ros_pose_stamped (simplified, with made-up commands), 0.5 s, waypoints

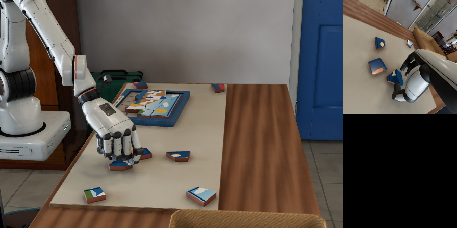R 517 -356 32, 0 0 -100, 86 -52 0, 32, tips 22 30 158, 22 104 160, 9 62 105, -14 57 94, -30 56 84. Base. Camera 847 -1635 697, -13 92 -37, 99 12 -3
pose: {position: {x: 0.5170, y: -0.3556, z: 0.0321}, orientation: {x: -0.871, y: -0.491, z: 0.002, w: 0.001}}
gripper: {position: 0.0316}
thumb: {thumb_x: 0.0224, thumb_y: 0.0296, thumb_z: 0.1585}
index: {index_x: 0.0224, index_y: 0.1036, index_z: 0.1602}
middle: {middle_x: 0.0092, middle_y: 0.0615, middle_z: 0.1051}
ring: {ring_x: -0.0138, ring_y: 0.0571, ring_z: 0.0939}
little: {little_x: -0.0300, little_y: 0.0557, little_z: 0.0844}
base: {forward: 0.0000, left: 0.0000, turn_left: 0.000}

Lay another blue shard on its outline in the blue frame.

pose: {position: {x: 0.5164, y: -0.3561, z: 0.0222}, orientation: {x: -0.872, y: -0.489, z: 0.001, w: 0.001}}
gripper: {position: 0.0319}
thumb: {thumb_x: 0.0216, thumb_y: 0.0291, thumb_z: 0.1584}
index: {index_x: 0.0229, index_y: 0.1042, index_z: 0.1602}
middle: {middle_x: 0.0092, middle_y: 0.0621, middle_z: 0.1045}
little: {little_x: -0.0298, little_y: 0.0558, little_z: 0.0837}
